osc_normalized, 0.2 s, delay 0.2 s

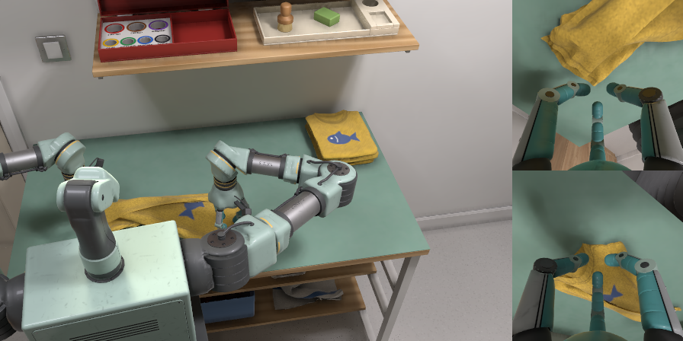R 375 -286 861, 0 1 -100, 9 100 1, 27, tips 0 -23 144, 18 10 144, -17 10 144. L 489 80 868, -1 -5 -100, -17 -98 5, 28, tips 0 24 144, 18 -10 143, -18 -11 143. Base. Camera -563 -117 1993, 69 -19 -70, -25 -97 1

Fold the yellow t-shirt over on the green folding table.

[0.147, -0.069, 0.012, -0.008, -0.001, 0.000, 0.44, 0.000, 0.000, 0.000, 0.000, 0.000, 0.000, 0.000, 0.000, 0.000, -0.082, -0.183, 0.024, -0.010, -0.004, -0.138, 0.41, 0.000, 0.000, 0.000, 0.000, 0.000, 0.000, 0.000, 0.000, 0.000, 0.000, 0.000, 0.000]
